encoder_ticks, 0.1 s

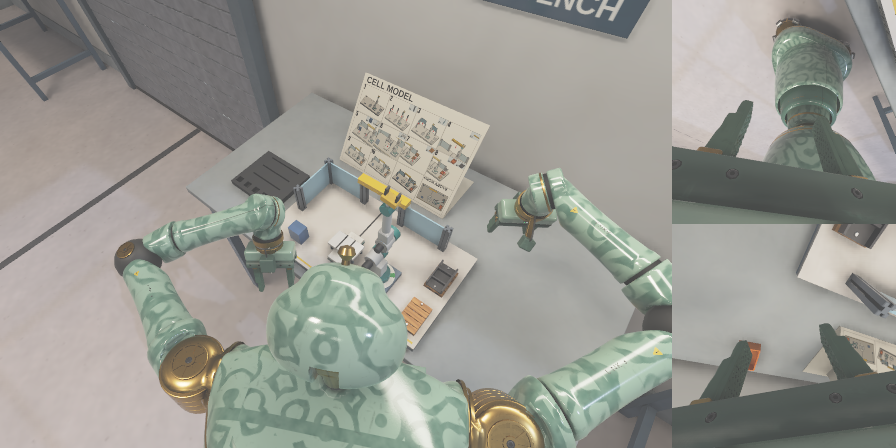R joints 126 60 -105 100 -115 95 6, 569 -328 153, 25 4 -97, -9 100 2, 72. L joints 94 55 -76 124 158 -129 -53, 358 214 98, -39 -5 -92, 14 -99 0, 64. Torso joints 220. Base. Camera 12 -56 909, 55 16 -82, 18 -98 -7
3481,2725,850,3188,744,3131,2118,72,3122,2669,1179,3455,3851,581,1447,64,220,0,0,2048

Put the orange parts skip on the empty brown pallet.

3444,2687,864,3055,716,3070,2136,72,3121,2669,1179,3454,3852,581,1446,64,220,0,0,2048
